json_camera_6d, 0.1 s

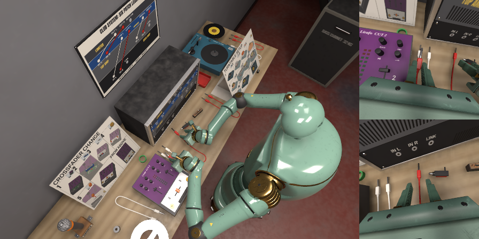R 26 87 1341, -53 -2 84, 61 -70 37, 35. L -39 214 1241, -54 -3 84, 61 -70 37, 13. Base. Camera 1298, 0 -46 -89
{"right": {"position": [0.026, 0.087, 1.341], "rotation": [-0.581, -0.716, -0.387, 0.614, -0.698, 0.369], "gripper": 0.035}, "left": {"position": [-0.039, 0.214, 1.241], "rotation": [-0.578, -0.715, -0.394, 0.613, -0.699, 0.368], "gripper": 0.013}, "base": [0.000, 0.000, 0.000]}

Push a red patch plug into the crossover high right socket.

{"right": {"position": [0.020, 0.088, 1.348], "rotation": [-0.569, -0.729, -0.380, 0.634, -0.683, 0.362], "gripper": 0.035}, "left": {"position": [-0.039, 0.214, 1.241], "rotation": [-0.578, -0.715, -0.394, 0.613, -0.699, 0.368], "gripper": 0.000}, "base": [0.000, 0.000, 0.000]}
